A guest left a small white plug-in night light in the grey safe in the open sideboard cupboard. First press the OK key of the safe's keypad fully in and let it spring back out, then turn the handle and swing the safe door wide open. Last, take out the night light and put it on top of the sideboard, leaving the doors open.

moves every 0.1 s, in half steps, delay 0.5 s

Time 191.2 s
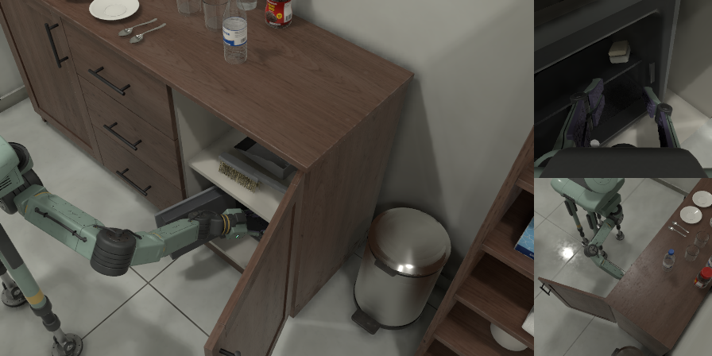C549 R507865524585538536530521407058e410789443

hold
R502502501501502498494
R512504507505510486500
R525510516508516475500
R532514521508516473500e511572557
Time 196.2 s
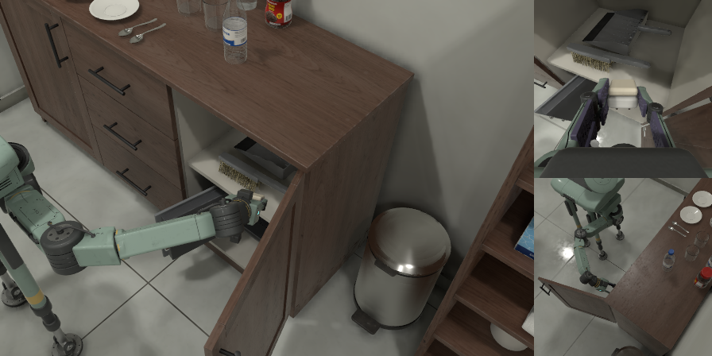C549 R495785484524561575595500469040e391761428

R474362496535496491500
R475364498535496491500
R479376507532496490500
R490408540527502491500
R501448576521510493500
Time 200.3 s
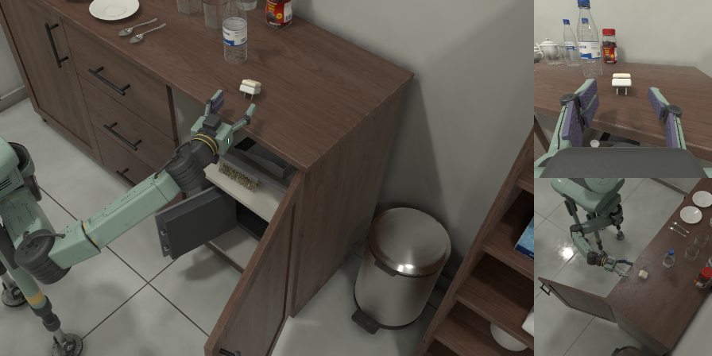C549 R483726507542502591591500458076e380759420

hold
R500500500
Re512518499
Re526542497
Re532558498
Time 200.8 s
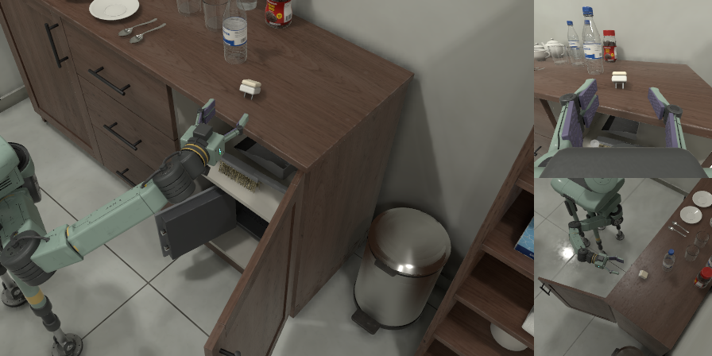C549 R479722496542505591591500458076e375757419

Re538560503
Re537560507
Re540560512
Re546560519
Re545556523
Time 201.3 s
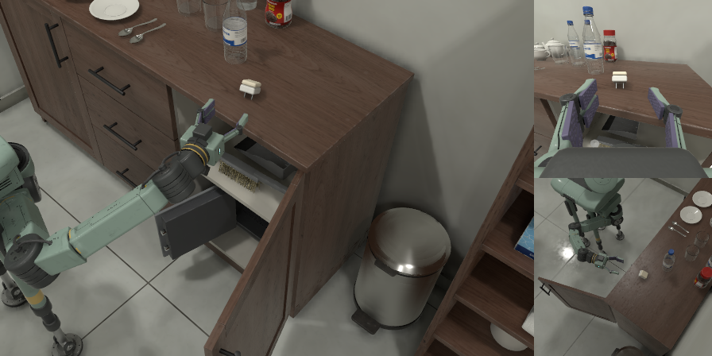C549 R479723496542505591591500458076e377761418

R502500508496500501500e542538526
R509498529487500505500e536488528
R518496553474500513500e529434532
R526496576463500518500e531394548
R531494589457500519500e536378569
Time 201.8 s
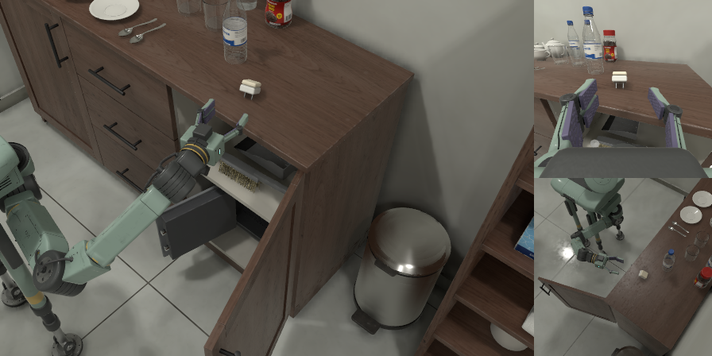C549 R479722496542505591591500458076e387777421

R532496591457502519500e541384589
R529498581461502518497e539406595
R522508562472502513500e530442575
R519516549483502506495
R520526536493502504500
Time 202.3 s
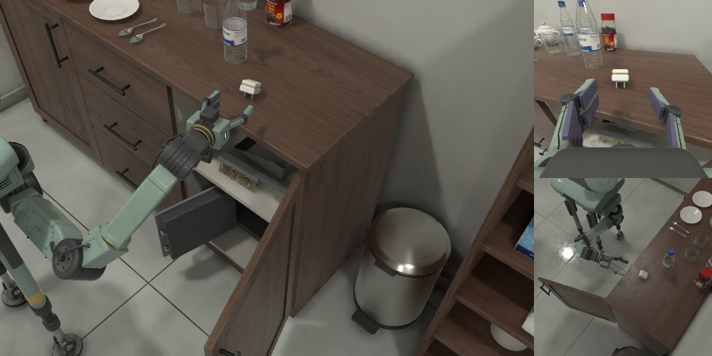C549 R483722506540523589591500459076e396770430

R518530537495500503497
R517532535
R514526530496500501460
R509516518498500500460
R501504506500500500460
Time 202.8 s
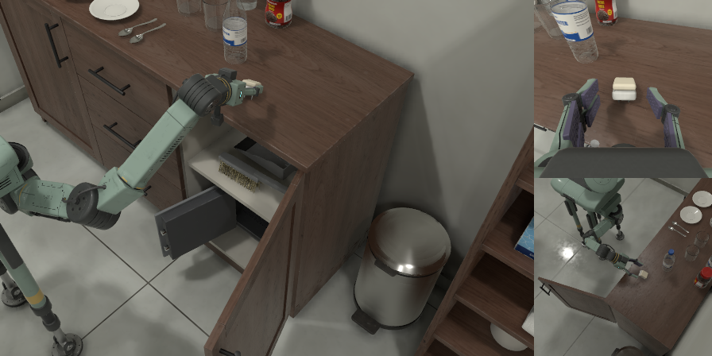C549 R490724525536553577591500458070e406750451

R500500498500502500460
R500498500500500500460
R500498500500500498460
R500500500500500500490
R500500500500500500490
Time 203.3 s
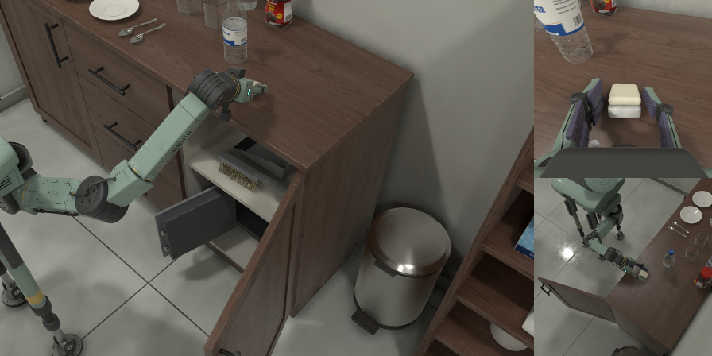C549 R493730533534556576591500459057e408751454

R500500500500500500490
hold
hold
hold
hold
